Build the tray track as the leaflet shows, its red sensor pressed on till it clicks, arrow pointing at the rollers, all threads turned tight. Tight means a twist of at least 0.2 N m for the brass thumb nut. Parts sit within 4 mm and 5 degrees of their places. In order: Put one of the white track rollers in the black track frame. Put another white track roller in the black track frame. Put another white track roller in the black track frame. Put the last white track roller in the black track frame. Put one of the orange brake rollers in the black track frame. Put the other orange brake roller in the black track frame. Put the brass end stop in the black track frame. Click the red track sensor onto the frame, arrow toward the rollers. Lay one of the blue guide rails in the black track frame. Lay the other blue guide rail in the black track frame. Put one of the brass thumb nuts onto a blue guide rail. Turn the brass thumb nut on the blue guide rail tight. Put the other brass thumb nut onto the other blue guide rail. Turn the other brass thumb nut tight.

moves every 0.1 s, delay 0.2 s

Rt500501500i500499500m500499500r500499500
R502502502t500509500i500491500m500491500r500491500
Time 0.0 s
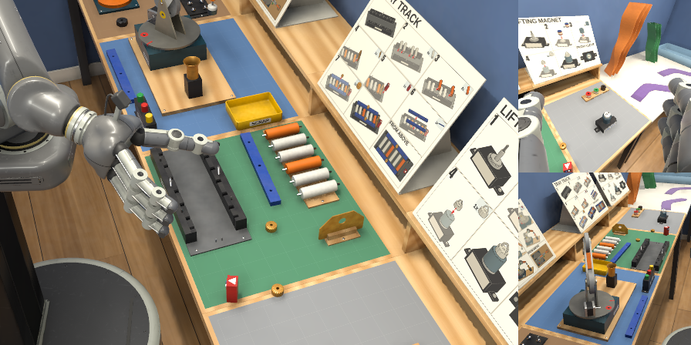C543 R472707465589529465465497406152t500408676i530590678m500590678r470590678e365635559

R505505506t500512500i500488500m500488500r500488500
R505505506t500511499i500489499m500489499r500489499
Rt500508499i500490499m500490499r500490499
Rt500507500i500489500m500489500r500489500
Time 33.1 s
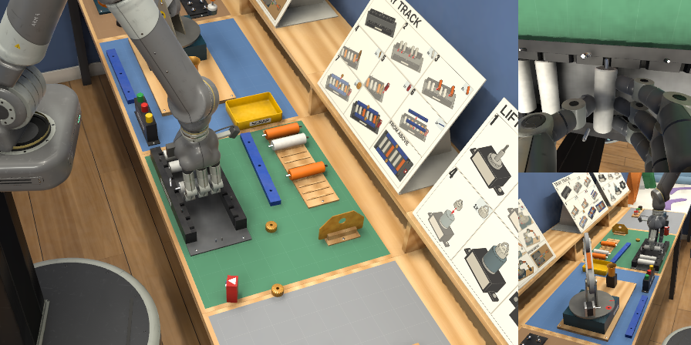C543 R468798557497598517535517408021t500477675i530521678m500521678r470521678e419645548

R500506500
hold
hold
R500501500t500512496i500493498m500492498r500493498
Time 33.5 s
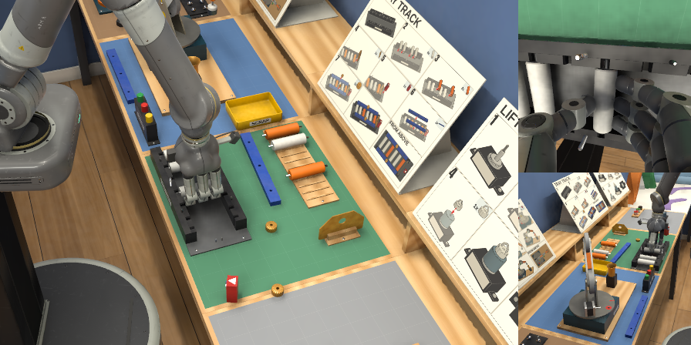C543 R468801558496598517535518408021t500477675i530521678m500521678r470521678e422647548

Rt500502500i500499500m500499500r500499500
R500497500t500499500i500501500m500501500r500501500
R500487500t500499500i500501500m500501500r500501500
R504477504499500499500
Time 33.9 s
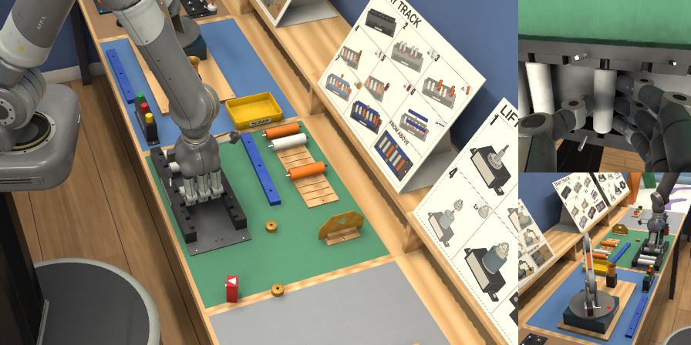C543 R468801557497598517535517408023t500476675i530521678m500521678r470521678e422646548

R513474512498500497500
R522478520496501494500i500501500m500501500r500501500
R526485523495501489500
R525491523495501485500t500499500i500502500
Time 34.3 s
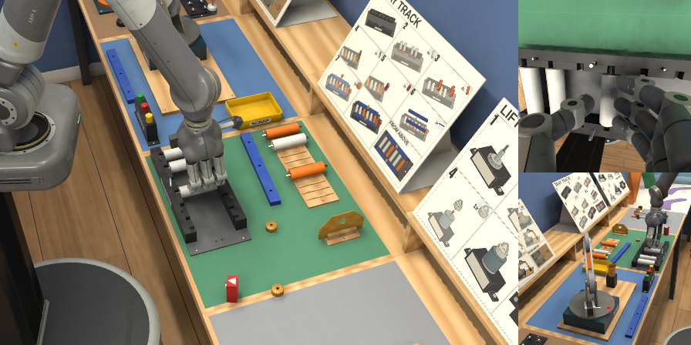C543 R473790562502599514535513407024t500475675i530522678m500522678r470522678e413642553

R522495521496501483500m500501500r500501500
R525497523497501482500
R529499526499501484500
R534500529501500487500
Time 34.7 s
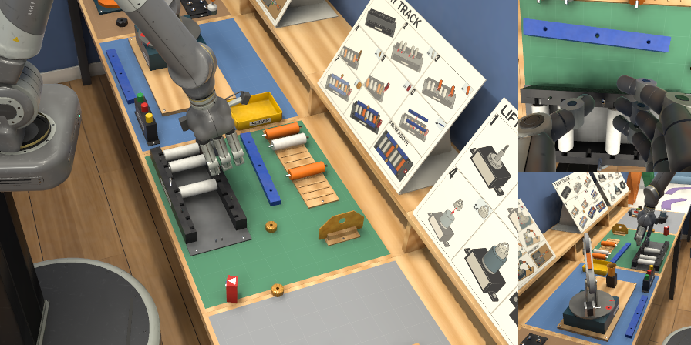C543 R485787572525596508535498406026t500474675i530524678m500524678r470524678e409641559

R538501530502500493500
R538502530503499500500
R536502528504499508500
R533503524504499514500
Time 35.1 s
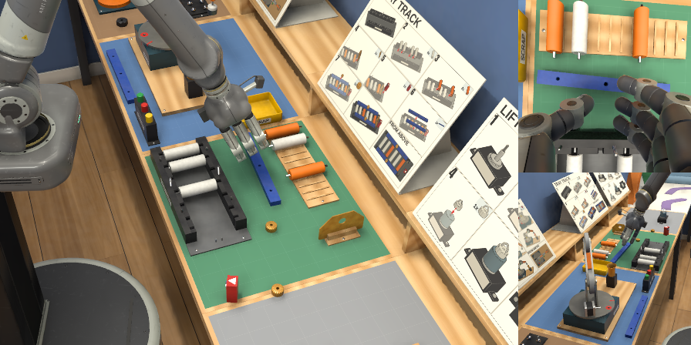C543 R501788585535593510535497406027t500474675i530524678m500524678r470524678e418645566

R530503521504498516500
R529504520503498517500
R530506521503498516500
R528510521502498514500
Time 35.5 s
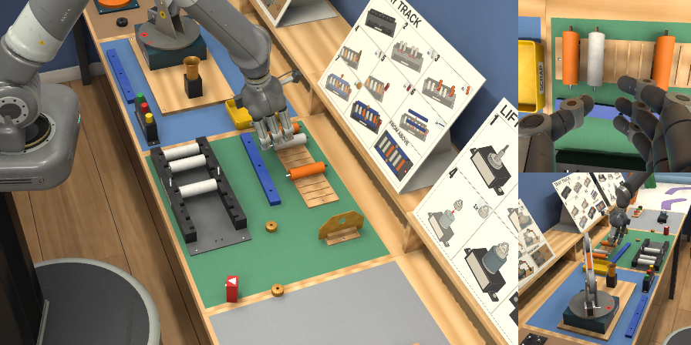C543 R514789595512598515536510407027t500474675i530524678m500524678r470524678e434656568

R521515515501499508500
R512514509501500503500
R504507504
hold
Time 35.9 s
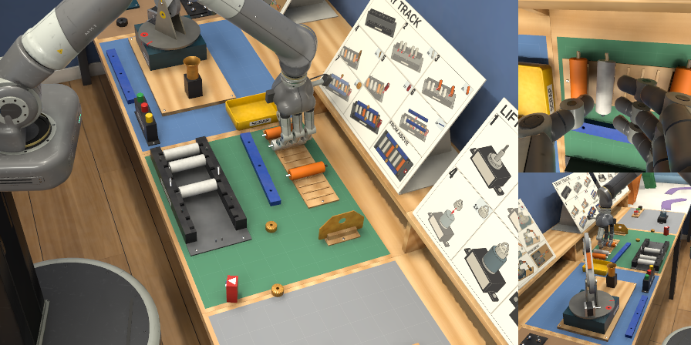C543 R523795602497599517535517408027t500474675i530524678m500524678r470524678e447669571

hold
R500500500
R500503500
R499511501
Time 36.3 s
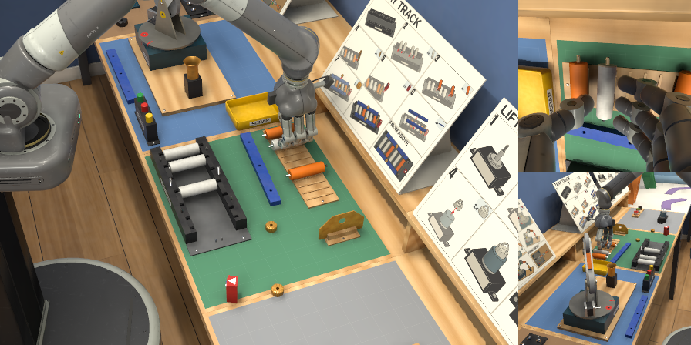C543 R523795602497598517535517408027t500474675i530524678m500524678r470524678e447669571

R498517501
R499518501
R500514500
R500508500
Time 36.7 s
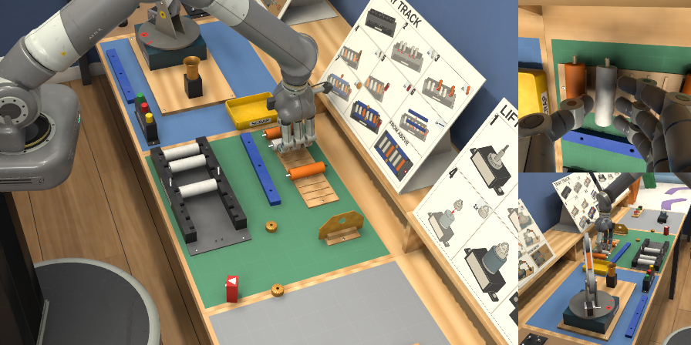C543 R523801603497598517535517408027t500474675i530524678m500524678r470524678e449672572

Rt500499501
hold
hold
Rr500501501
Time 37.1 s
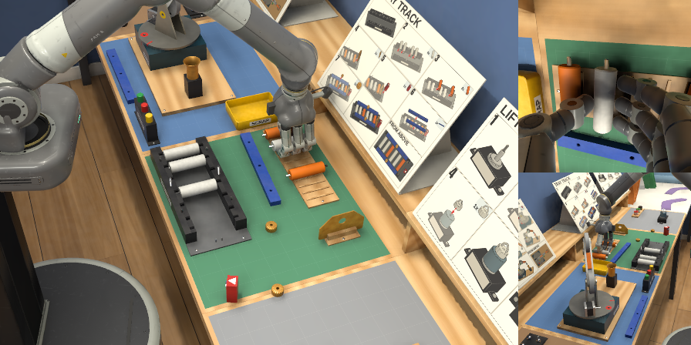C543 R523803603497598517535517408026t500474675i530524678m500524678r470523678e450673572

Ri500495500m500494500r500496501
hold
Ri500495500r500495500
Ri500498500m500500499r500499500
Rt500508498i500497499m500496499r500497499
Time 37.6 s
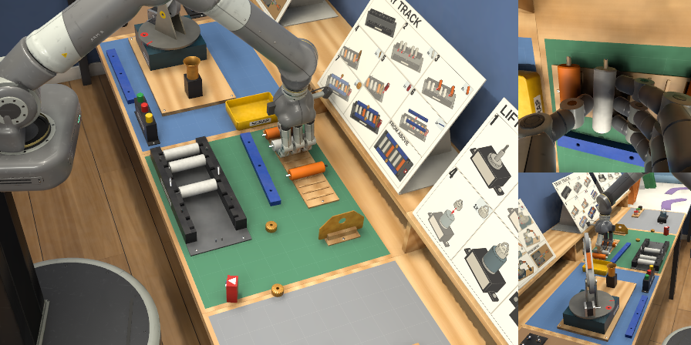C543 R523803602497598517535517408024t500473676i530521678m500521678r470520678e450673572

Rt500517494i500493497m500491497r500493497
Rt500524490i500488495m500486495r500488495
hold
R499500500i500488496r500488496
R499497500t500522491
R500492500
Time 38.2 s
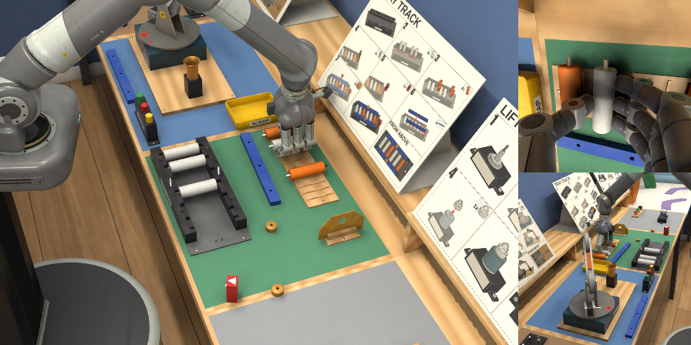C543 R523803603497598517535517408021t500476675i530520678m500520678r470520678e450673572

R500484500
R496479496500500498500
R485479485500501495500
R477482476499501490500
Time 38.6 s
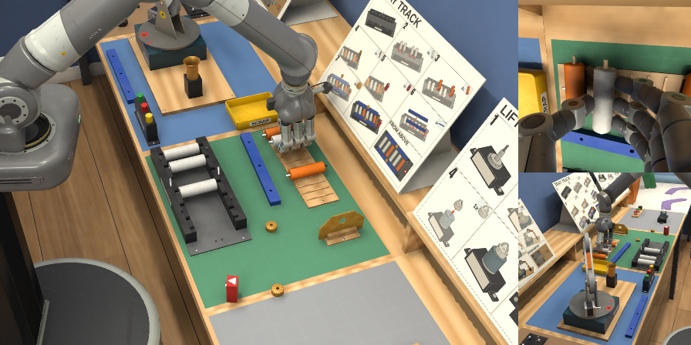C543 R523798603498598518535517408021t500476675i530520678m500520678r470520678e449671572

R474486474498501485500
R473490475497502483500
R473493475496502482500
R472493472496502484500
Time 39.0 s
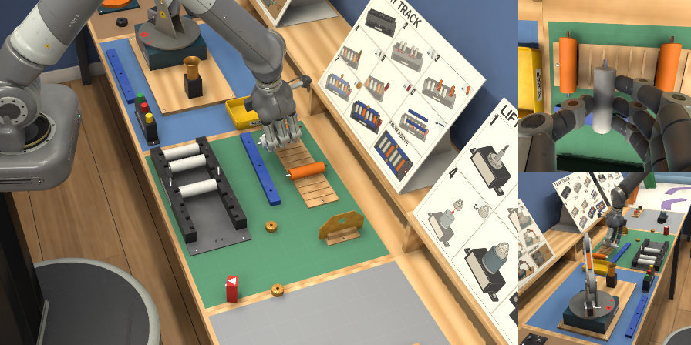C543 R513791593516597516536509407021t500476675i530520678m500520678r470520678e435657567

R468492467495501488500
R465492462495501493500
R464493461496501499500
R466494461497500506500
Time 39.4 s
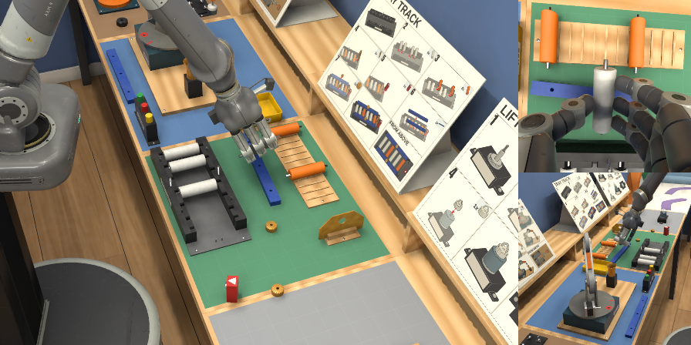C543 R500788579537592509535495406021t500476675i530520678m500520678r470520678e419645564

R470496463499499513500
R474498467502499517500
R480500472504499519500
R481503473505499519500
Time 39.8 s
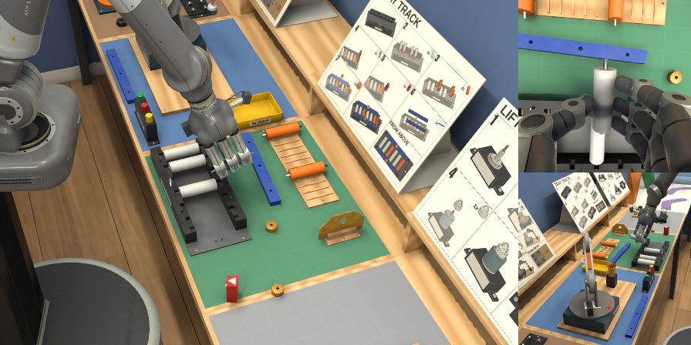C543 R484786561524597508535499406021t500476675i530520678m500520678r470520678e408640554

R478507470506499518500
R477513471507499514500
R485521481505499508500
R493522491
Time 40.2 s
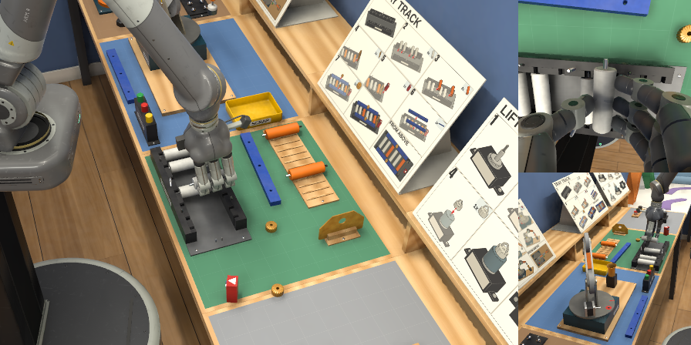C543 R475788550502599515535513407021t500476675i530520678m500520678r470520678e412642550

R498513497
hold
hold
hold
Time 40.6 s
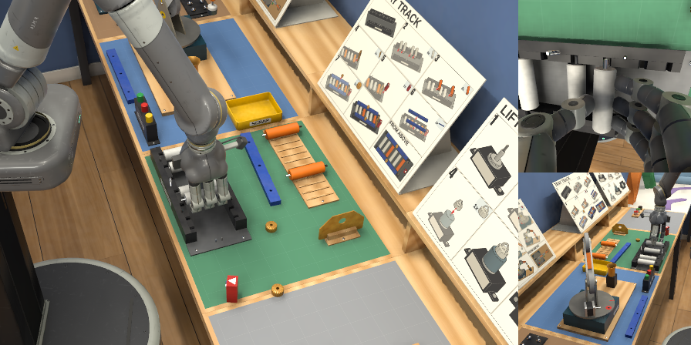C543 R472795546497598518535518408021t500476675i530520678m500520678r470520678e419645545

R500504501499500501500
R499509501
R500511501499500501500
R500510500
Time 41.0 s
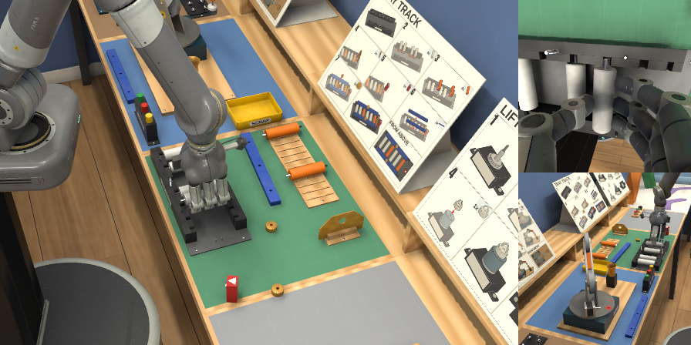C543 R472797547496598517535517408021t500476675i530520678m500520678r470520678e421646545

R500508500
R500506500
R500503500
hold
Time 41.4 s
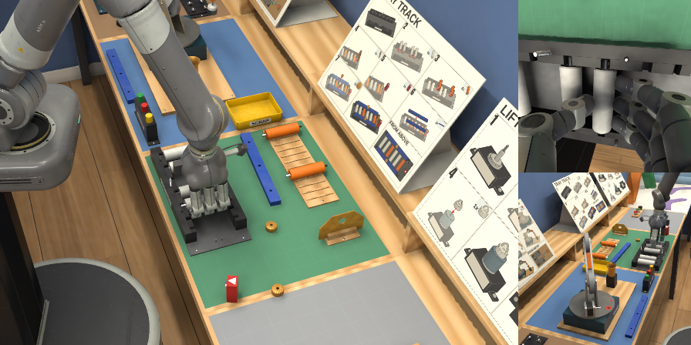C543 R472801547496599517535517408021t500476675i530520678m500520678r470520678e424648545

hold
Rt500511496i500494498m500493498r500494498
Rt500499500i500499500m500499500r500499500
Rt500498500i500501500m500502500r500502500
Ri500502500
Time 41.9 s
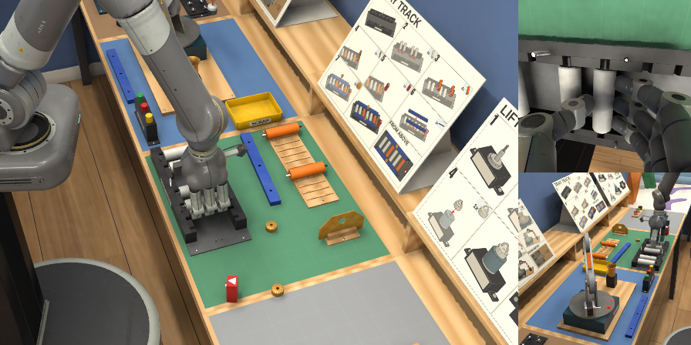C543 R472801547496599517535517408021t500475675i530520678m500520678r470520678e424648545

R499495501
R500483501
R508478505498500498500
R523482512496500494500t500501500i500501500m500502500r500501500
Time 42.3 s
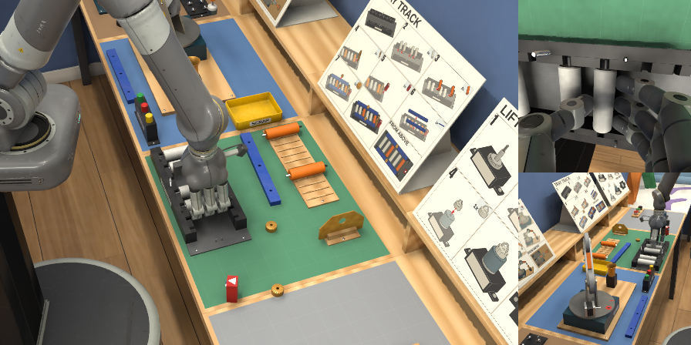C543 R472800547496598517535517408025t500474675i530522678m500522678r470522678e423648545

R531489517494500490500i500502500r500502500
R529493516493501486500t500500501
R525495515494501483500
R525497514495501482500
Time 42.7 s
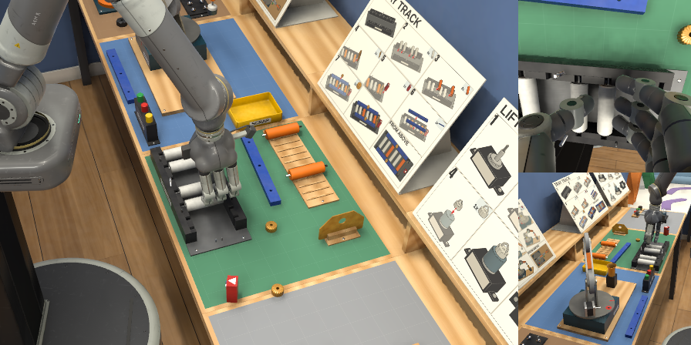C543 R482792552507599510536507407026t500474675i530523678m500524678r470523678e417644552

R529498516496501482500
R536498519498501484500
R542498521500501491500
R547499522501500500500
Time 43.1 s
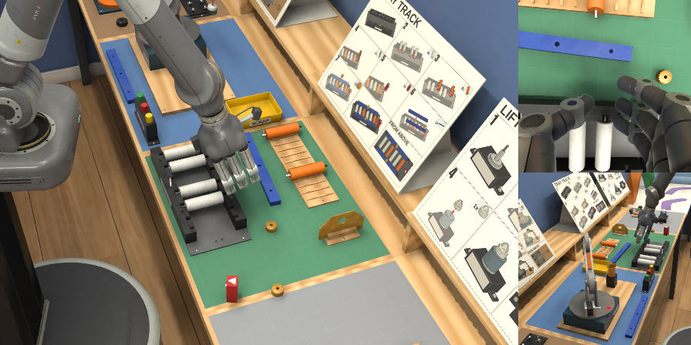C543 R495790559532595503534491406027t500474676i530524678m500524678r470524678e417644557

R547500522500500508500
R543500519498500514500e535525521
R539501518497500516500
R537502516496501515500
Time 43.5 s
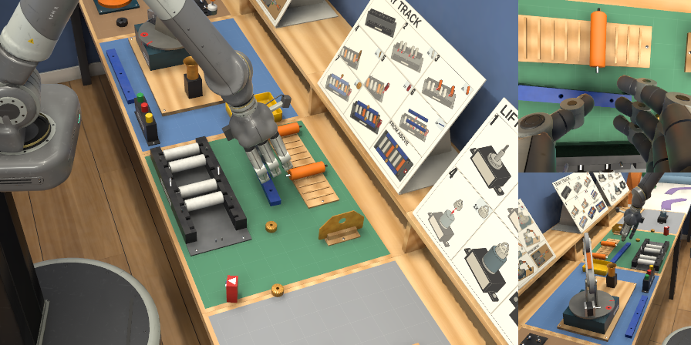C543 R515790568528596503534493406027t500474676i530524678m500524678r470524678e430653566

R534505516496501513500
R526511514497500508500
R517515508498500503500
R507509503
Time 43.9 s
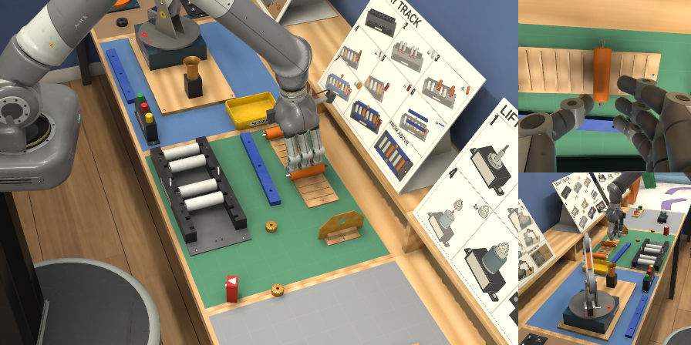C543 R530792575506600497535495406027t500474676i530524678m500524678r470524678e445668574

hold
R500499500
hold
R500502500
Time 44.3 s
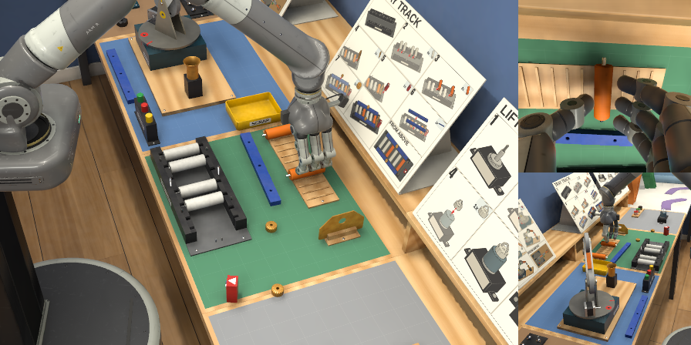C543 R533795577505600496535494406027t500474676i530524678m500524678r470524678e448671575

R499509499
R499516499501499500500
R500517499
R500513499
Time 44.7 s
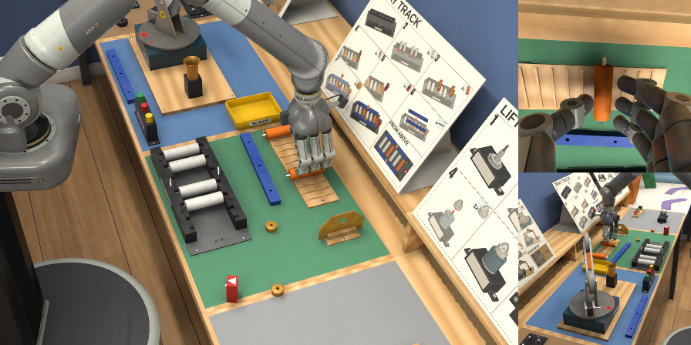C543 R532798577505600496535495406027t500474676i530524678m500524678r470524678e449672574

R500506500
hold
hold
Rt500501500i500498500m500498500r500498500
